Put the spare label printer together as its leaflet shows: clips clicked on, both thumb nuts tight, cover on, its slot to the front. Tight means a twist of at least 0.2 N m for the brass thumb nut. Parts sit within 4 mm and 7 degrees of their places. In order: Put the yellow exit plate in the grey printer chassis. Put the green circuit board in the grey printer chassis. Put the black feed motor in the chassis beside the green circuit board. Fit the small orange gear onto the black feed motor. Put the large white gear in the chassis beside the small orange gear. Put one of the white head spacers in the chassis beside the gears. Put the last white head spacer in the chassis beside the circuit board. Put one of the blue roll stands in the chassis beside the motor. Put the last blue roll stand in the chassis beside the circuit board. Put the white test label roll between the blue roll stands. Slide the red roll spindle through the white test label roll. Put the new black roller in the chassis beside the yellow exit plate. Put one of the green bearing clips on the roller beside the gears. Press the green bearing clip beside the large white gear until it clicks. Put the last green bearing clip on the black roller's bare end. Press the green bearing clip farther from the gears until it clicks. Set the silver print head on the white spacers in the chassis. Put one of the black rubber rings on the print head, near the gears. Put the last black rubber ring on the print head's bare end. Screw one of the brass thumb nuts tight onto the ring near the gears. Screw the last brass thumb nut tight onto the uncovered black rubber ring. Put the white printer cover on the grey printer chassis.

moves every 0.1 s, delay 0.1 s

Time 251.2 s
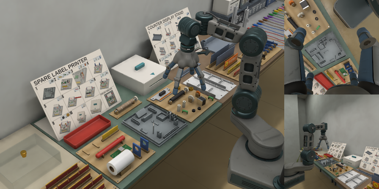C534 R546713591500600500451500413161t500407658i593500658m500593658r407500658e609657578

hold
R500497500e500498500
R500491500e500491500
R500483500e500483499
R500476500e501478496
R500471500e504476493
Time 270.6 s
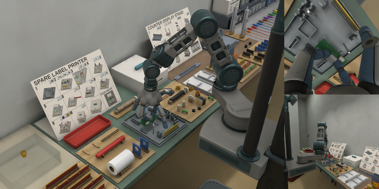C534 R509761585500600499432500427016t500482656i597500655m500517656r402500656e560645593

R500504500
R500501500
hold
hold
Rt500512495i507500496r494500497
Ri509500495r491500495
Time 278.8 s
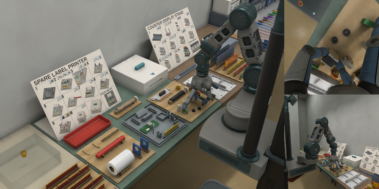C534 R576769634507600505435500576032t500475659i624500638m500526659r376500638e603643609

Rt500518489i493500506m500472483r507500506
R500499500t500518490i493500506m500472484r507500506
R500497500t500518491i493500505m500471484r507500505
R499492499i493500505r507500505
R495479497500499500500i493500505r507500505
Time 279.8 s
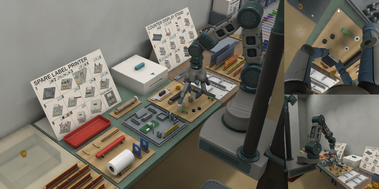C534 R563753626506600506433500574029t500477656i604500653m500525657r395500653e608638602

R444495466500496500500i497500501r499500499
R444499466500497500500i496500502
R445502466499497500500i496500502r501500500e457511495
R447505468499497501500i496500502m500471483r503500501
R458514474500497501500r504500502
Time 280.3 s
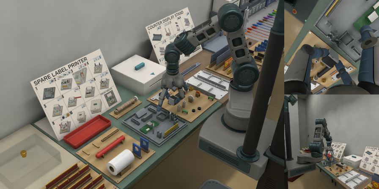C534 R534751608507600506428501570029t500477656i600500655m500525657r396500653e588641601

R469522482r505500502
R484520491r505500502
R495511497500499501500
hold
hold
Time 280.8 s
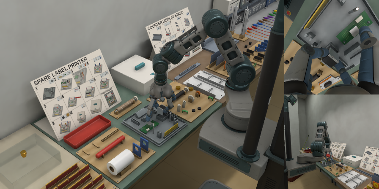C534 R523760602506600507427500568029t500477656i598500656m500525657r402500655e573647598

R500500501
hold
Rt500516493i508500495m500470483r492500496
Ri512500494r488500494
Rt500517493i512500493r488500493
Ri511500493r489500493
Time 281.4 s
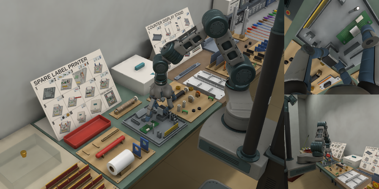C534 R523760602506600507426500568029t500476657i604500653m500524657r396500653e573647598

Rt500518492i504500497m500472484r489500492
Ri504500497r489500492
Ri504500497r490500492
Ri504500497r492500493
hold
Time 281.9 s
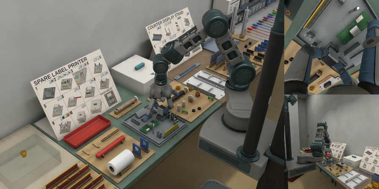C534 R523760602506600507426500568029t500476657i615500646m500524657r380500641e573647598

hold
R500500499500500499500
R501502499502501498500
R500503500502501497500
R500504500501500498500
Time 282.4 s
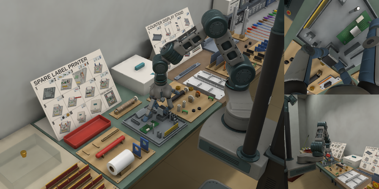C534 R523760602508599507427501568029t500476657i617500644m500524657r375500637e572647598

R500504500
R500504500
R500504500
R500505500
R501504500
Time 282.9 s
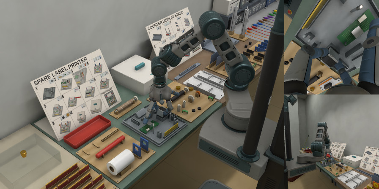C534 R523763602509599508427501568029t500476657i617500644m500524657r375500637e569648597

R500504500
R500504500
R500504500
R500504499
R500504499
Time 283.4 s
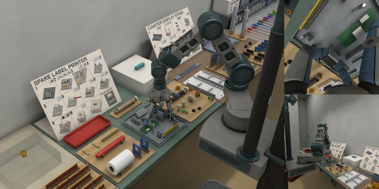C534 R523765602509599508427501568029t500476657i617500644m500524657r375500637e568649597

R500503500
hold
R500500500
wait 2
R500501500t500509496i502500498m500485493
Rt500499500i499500500m500499500
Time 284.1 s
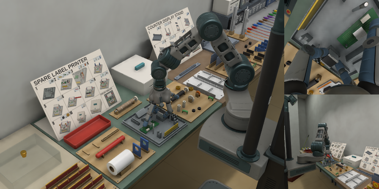C534 R523767602509599508427501568029t500476657i617500644m500524657r375500637e567650597

Rt500498500i499500500m500502500
Rt500496500i499500501m500504500
Rt500494500i502500499m500506500
Ri504500497r501500501
Rt500498500i505500495m500503500
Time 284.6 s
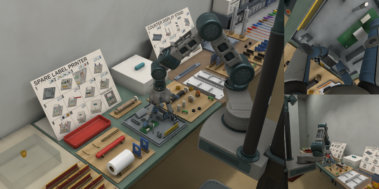C534 R523767602509599508427501568041t500470658i618500644m500529657r375500637e567650597

Ri505500496
R500494500
R501484500500499500500i502500498
R510477509499492500500i501500499
R527477525498480500500
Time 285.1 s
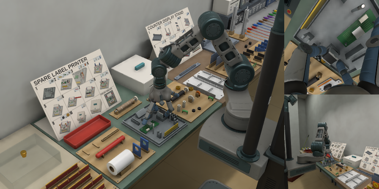C534 R524763602509599508426501567043t500469658i624500638m500531657r376500638e569648597

R542483539497469500500
R548492544496461501500t500499500
R548498544497456500500
R547500544498454500500
R546500544499453501500
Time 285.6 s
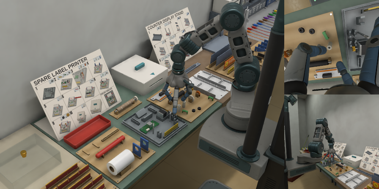C534 R546757623503600506400502508043t500469657i624500638m500531657r376500638e591641604

R547500544499453501500
R548500544500455501500
R548500545500459501500e533503508
R542501539501468501500
R531502528501480501500
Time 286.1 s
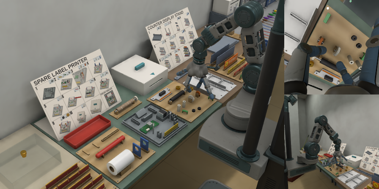C534 R572757647495600504428499431043t500469657i624500638m500531657r376500638e612641610

R516503516501490500500
R506502506
R501500501
hold
hold
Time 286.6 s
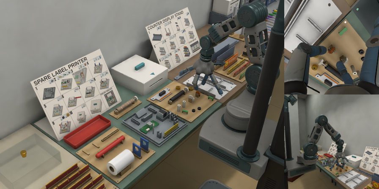C534 R577758652495600504435499424043t500469657i624500638m500531657r376500638e614641611

hold
R500503500t500506500m500495500
R500506500500499500500t500502500m500499500
R500511500t500506498i499500501m500491497r503500503
R499515500501499500500t500505500i500500499m500496500r500500501
R499517500t500504501m500497501
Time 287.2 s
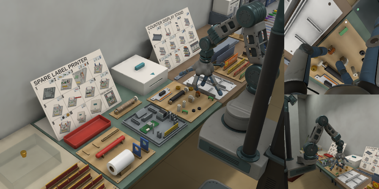C534 R577760652495600504435500424036t500473657i624500638m500528657r376500638e612642612

R500516500t500503501i501500499m500499502
R501512500t500503500m500497501
R500508500t500502499m500498499
R500504500t500508497i496500504m500489495r502500502
R500502500t500499500i500500501m500499500r500500499
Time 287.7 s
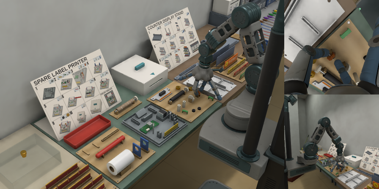C534 R576768652495600505436500424025t500479657i624500638m500523657r376500638e609645616

Rt500503499i498500502m500494498r501500501
Rt500507497i497500503m500489495r504500503
Rt500502501i501500499m500499501r499500499
Rt500500502m500502503r498500498
Rt500500503m500503504
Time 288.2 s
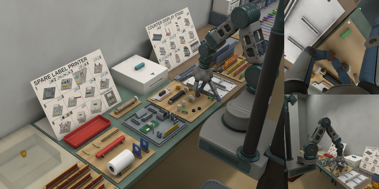C534 R576768652495600505435500424010t500485656i622500640m500514654r378500640e608645617

Rt500503501m500499502
Rt500504500m500497501
Rt500501500m500499500
Rt500505497i499500501m500493496r502500502
Ri497500502r505500505
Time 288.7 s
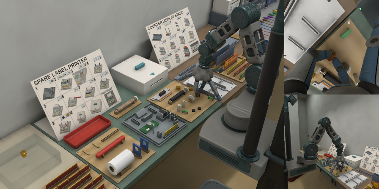C534 R576768652495600505435500424010t500487658i624500638m500515658r376500638e608645616

R500500500t500506497i496500503m500492496r506500505
R500498500t500505498i495500504m500493497
R500494499t500506498i494500505m500492496r504500503
R498485497t500506497m500490495r506500504
R493477493t500507496i494500505m500489494r507500505
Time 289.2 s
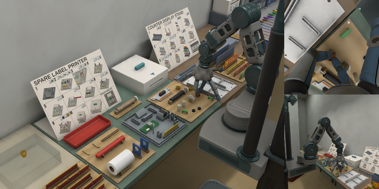C534 R576767652495600505435500424005t500489656i618500643m500513656r382500644e609644616

R480474478500501501500t500508496i493500505m500488494r507500505
R467477464t500509495m500487493r506500504
R460486456t500510495m500486493r505500503
R458495454499501499500t500511494i496500502m500485492r505500503
R457500453i495500503m500484491r505500503
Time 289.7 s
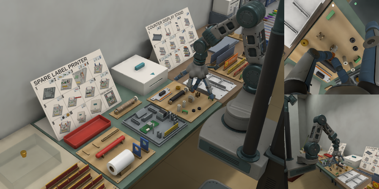C534 R564756638494600506434500424004t500489657i610500649m500512656r392500650e610639606

R457500453499501500500t500512493i494500503m500483490r505500503
R457500453t500513492i494500503m500482489r505500502
R458501454i494500503m500481488r504500502e474505490
R464505460500500501500t500514492i495500503m500480488r504500502e472506491
R473509468e474508492
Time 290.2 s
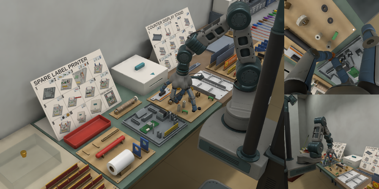C534 R540756612495600505433500426004t500489657i601500654m500512656r399500654e593641600

R483510483e482506496
R495508494499500500500
R501504500
Ri499500500r501500501
hold
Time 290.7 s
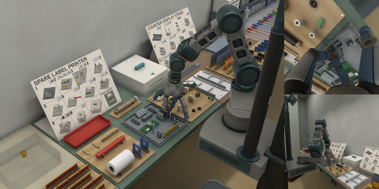C534 R534760605495600505433500426004t500489657i599500655m500511656r401500655e587642599

hold
R500501500
R499503499500501501500
R499504499
R500505500
R500505500
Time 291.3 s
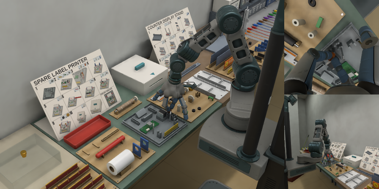C534 R534761605494600505432499426004t500489657i598500656m500511656r402500656e587643599

R500505500
R500505500
R500500500
hold
hold
